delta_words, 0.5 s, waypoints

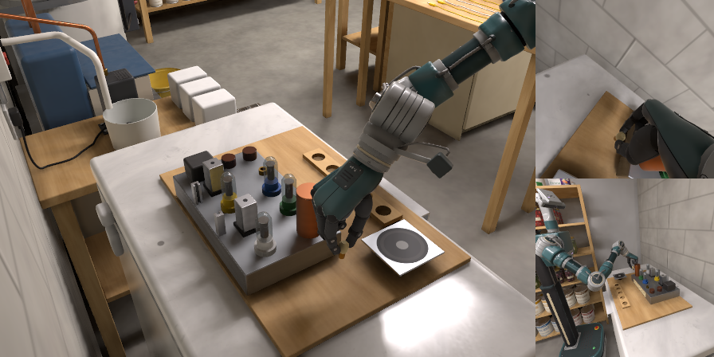R 93 552 563, -1 100 -1, -87 -1 -50, 5, tips 15 31 124, 16 57 125, 6 44 66, -9 40 58, -21 40 53. Base. Camera 652, -3 60 80, 100 4 0

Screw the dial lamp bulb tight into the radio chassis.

R left 33 up 96 away 62 tipaway 0 close 5t501509498i502491497m500501497r499502498l500501498 B500500500
